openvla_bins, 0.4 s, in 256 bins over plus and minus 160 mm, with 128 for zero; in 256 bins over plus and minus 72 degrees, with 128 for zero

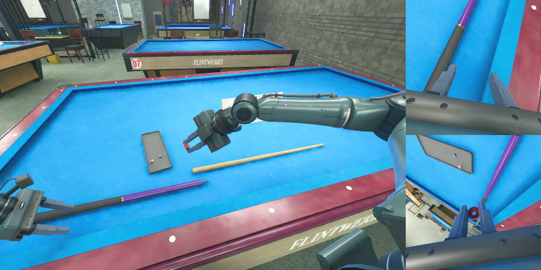R -41 32 531, -69 47 55, 47 87 -15, 20. L -389 236 484, 59 47 66, 40 53 -74, 62. Base. Head -24 36. Camera 555, 0 -81 -59

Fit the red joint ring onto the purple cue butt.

128 128 128 128 128 128 0 128 128 128 128 128 128 143 149 89 115 128 128
